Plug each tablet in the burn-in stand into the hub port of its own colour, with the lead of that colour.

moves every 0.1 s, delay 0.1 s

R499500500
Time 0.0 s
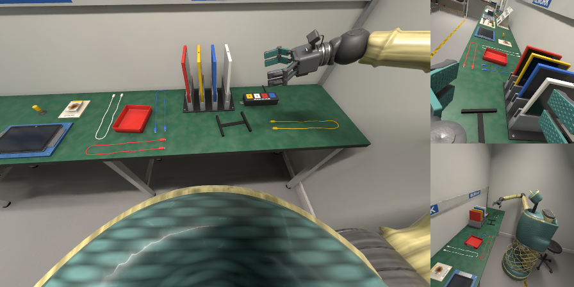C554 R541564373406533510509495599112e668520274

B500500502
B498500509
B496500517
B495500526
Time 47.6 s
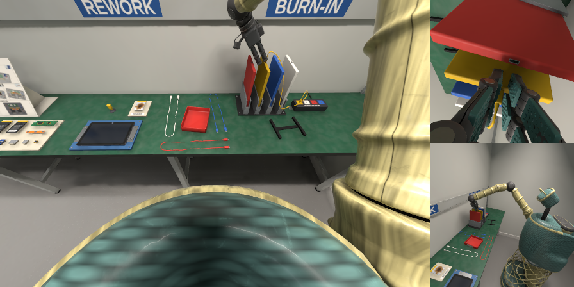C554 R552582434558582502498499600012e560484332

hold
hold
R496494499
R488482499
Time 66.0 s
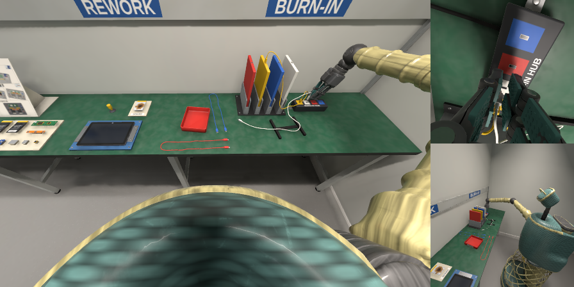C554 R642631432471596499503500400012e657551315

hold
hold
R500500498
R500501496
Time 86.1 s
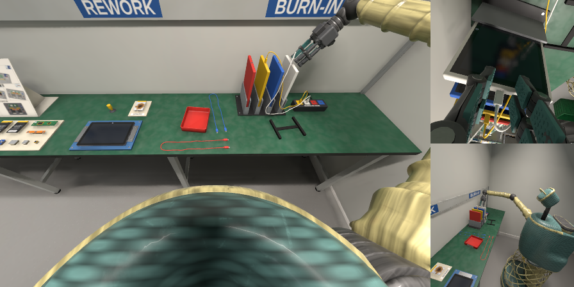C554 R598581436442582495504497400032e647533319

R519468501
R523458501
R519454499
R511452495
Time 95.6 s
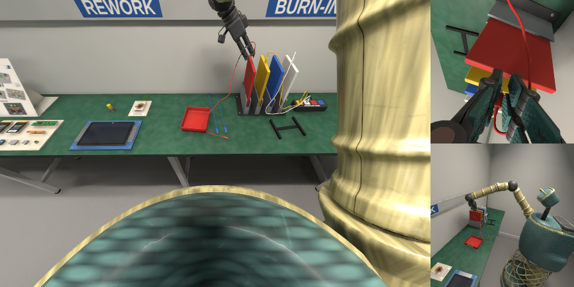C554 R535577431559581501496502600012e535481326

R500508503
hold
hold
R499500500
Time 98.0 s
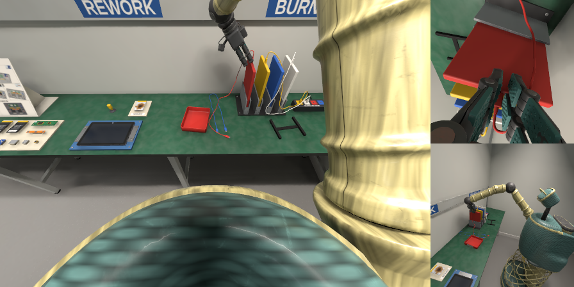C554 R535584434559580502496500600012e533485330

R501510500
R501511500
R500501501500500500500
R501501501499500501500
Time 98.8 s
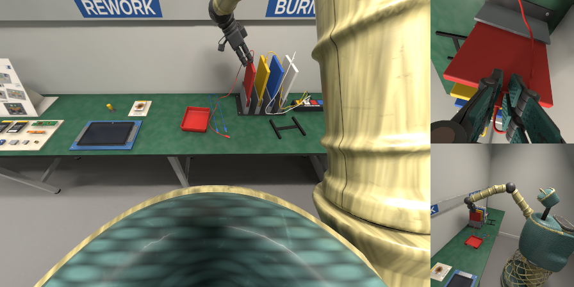C554 R535584434559581501496501600012e533485330

hold
R501500500500500501500
R501499500
hold
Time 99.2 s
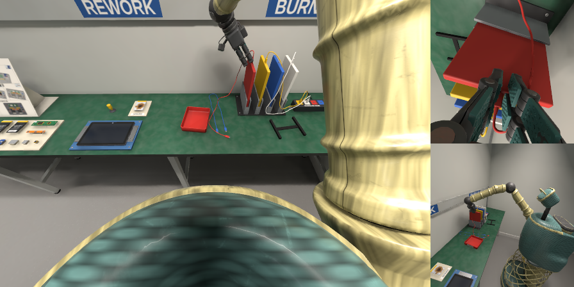C554 R535584434558581501497501600012e534484329

hold
hold
R499499500500500500520
hold
hold
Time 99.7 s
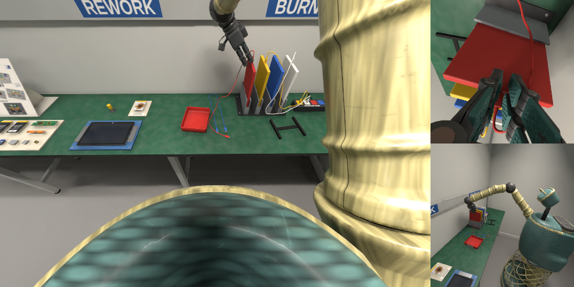C554 R535583434558581501497501600025e534484329

R500500500
hold
hold
R496493500
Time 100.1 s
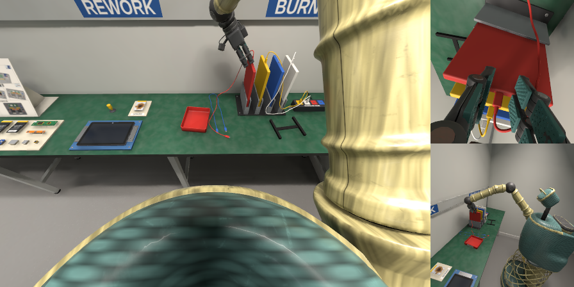C554 R535584434558581501497501600032e534484329

R488482499
R481469499e494494493
R476460499e493493491
R477456497497497500500e494492491
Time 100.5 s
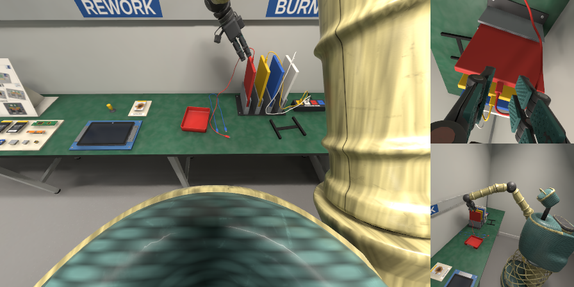C554 R528571433558581501496501600032e531482326

R481455493491490500500e499491490
R485472484485483500500e505490490
R488504471481478500500e509490492
R489528464478476500500e512491494
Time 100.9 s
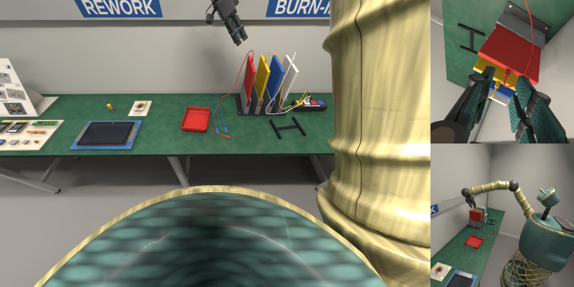C554 R521561426558581499473521594032e533477322

R490536463477474501500e515495498
R491538463476474501500e516499502
R492537464476474502500e517502505
R492537465476474503500e518504507
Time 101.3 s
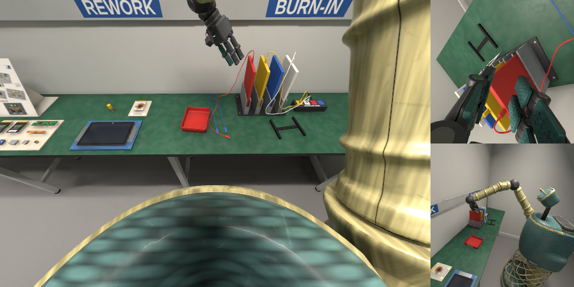C554 R517577410559580494440549564032e539476322

R492537465476474503500e519507510
R493536466476474503500e519509512
R493535468476474504500e518511514
R493535468476474504500e517514516
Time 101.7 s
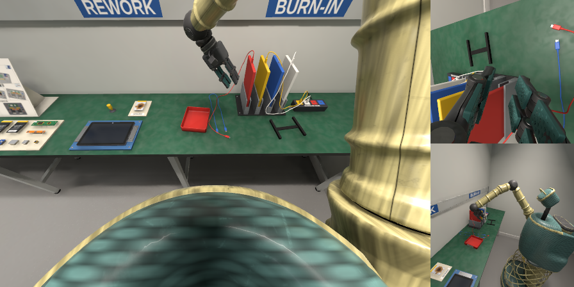C554 R514593394560580489422561514032e547480327

R494535469476474505500e517517518
R494536471476474505500e516521520
R493536472476474505500e514523521
R493536473476474506500e513526522
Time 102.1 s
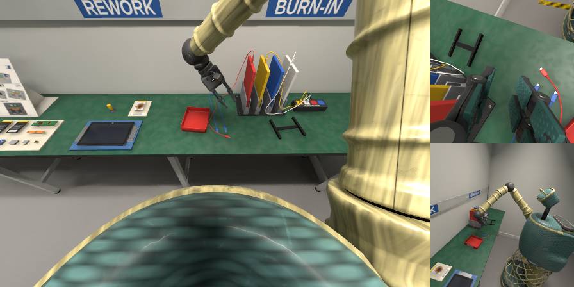C554 R511609381560578485424551460032e553488335

R493536473476475506500e512528522
R495538475476475506500e511531523
R497541478476475507500e511535524
R502540484478477507500e513535523
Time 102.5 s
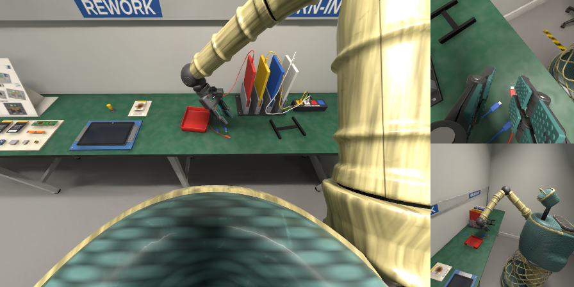C554 R509626370560577480445522420032e558502346

R509536490481480506500e515533519
R510529495487486505500e513526514
R508521498493493503500
R505512499
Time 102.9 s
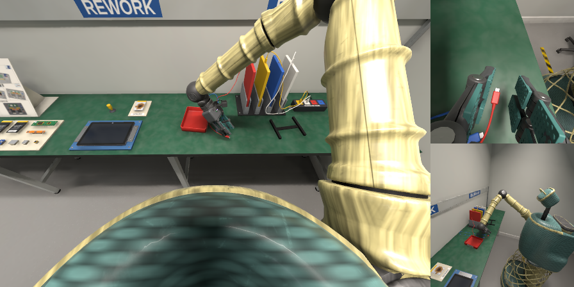C554 R513639367560577476463500407032e563514352

R502505499
hold
hold
R500501500500499500487
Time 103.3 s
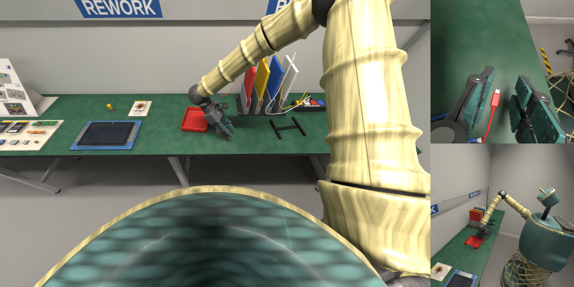C554 R514640367560577476463500407032e563514352

R500503500
R501505500
R501505500501499500500
R501505500
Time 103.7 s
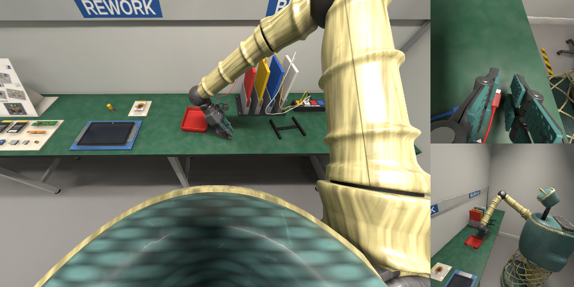C554 R514642367560577478465500406019e562515353

R501504499
R500505499
R500505500
R500504500
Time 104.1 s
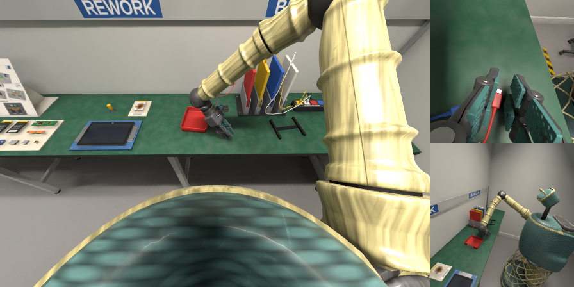C554 R514644367560577478465500406019e562516353

R500503500
R499503500
R499502500
R500500500
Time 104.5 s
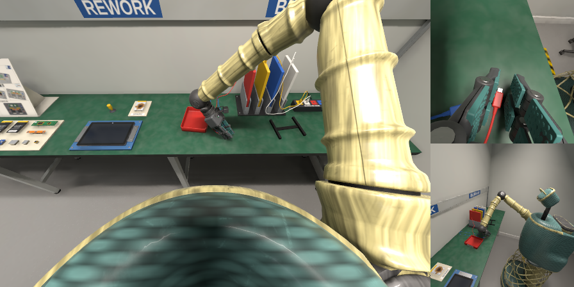C554 R514645367560577478465500406019e561517354

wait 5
R500500500500500500481
hold
hold
R500499500
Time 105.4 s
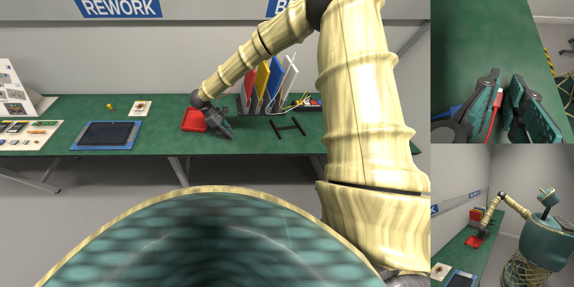C554 R514645367560577478465500406012e561517354

hold
hold
hold
hold
R502491498500496500500
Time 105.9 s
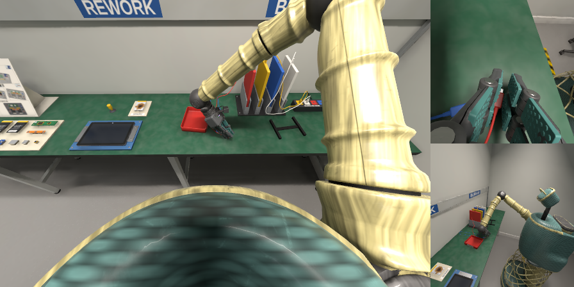C554 R514645367560577478465500406011e561516354

R506483497500491500500
R514485493500488501500
R521492490500487501500e516486491
R525498490500486500500e517489492
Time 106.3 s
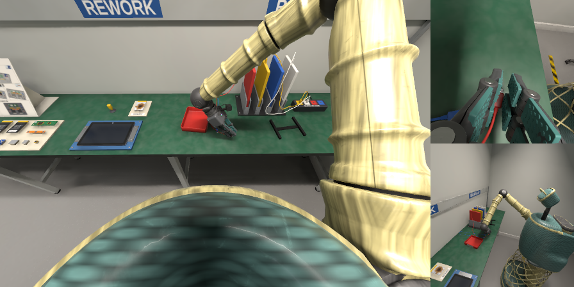C554 R520640365562578488481500402011e566509350

R524500490500486499500e514490492
R521504490500487499500e509493494
R517508492500488499500e505497497
R510511496500491499500e500502502
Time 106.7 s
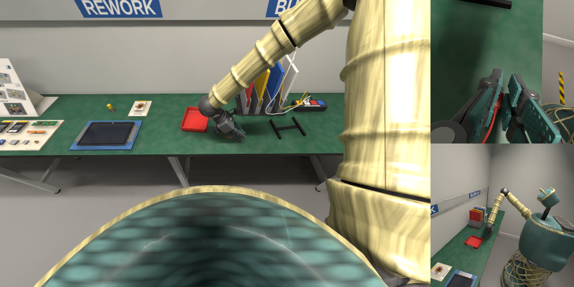C554 R530642361564577501502500400011e571506347

R503511499500495499500e496506504
R500507499
R499503499500499500520
hold
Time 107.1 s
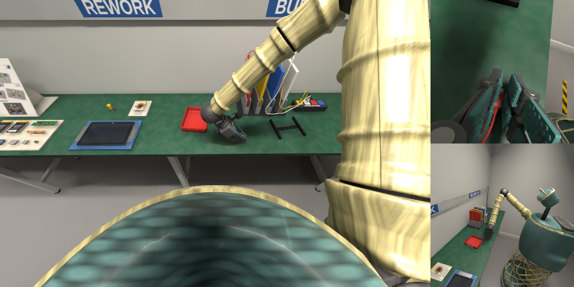C554 R531645360564576504507500400015e569508348

hold
hold
R500499500500500499500
R499496500500500495500
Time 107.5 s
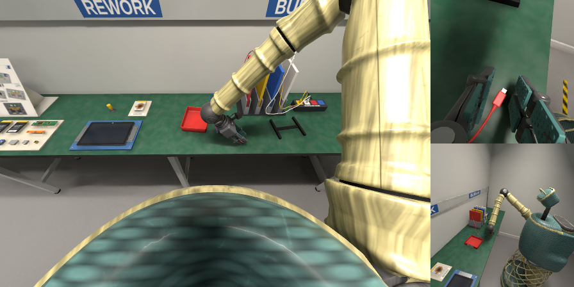C554 R531645360565576504507500400032e569508348

R497494500501500490500
R494494500501500486500
R494494500501500484500e457506505
R495495499501500484500
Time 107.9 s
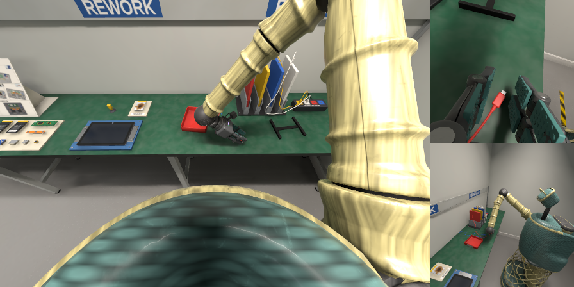C554 R529642360578563505507500400032e554508349

R495496499501500484500
R494497499500500484500
R494497500500500484500e462513503
R496497500501500485500e465514502
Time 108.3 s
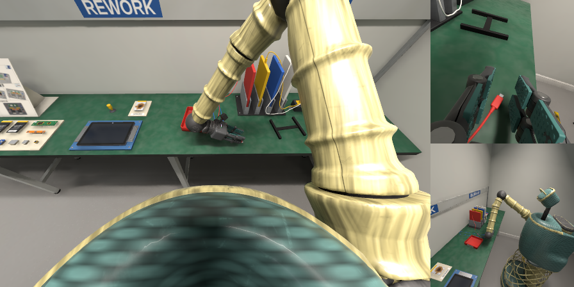C554 R527641360591542506507500400032e536513350

R496497500501500486500e467514501
R496498499501500491500
hold
hold
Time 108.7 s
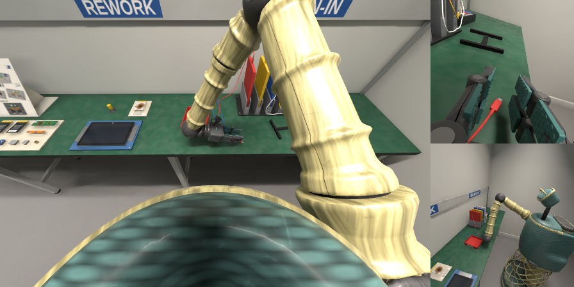C554 R526640360595529506507500400032e527517350

R501500500500500500500
hold
hold
R501501500500503500489
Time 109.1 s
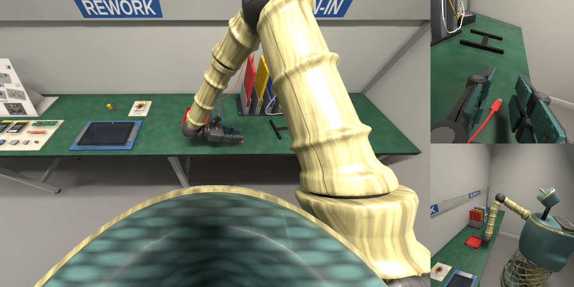C554 R526640360595529506507500400032e526517350

R501503500500507500500
R501504501499510500500
R501505501499511500500
R501505500500508500500
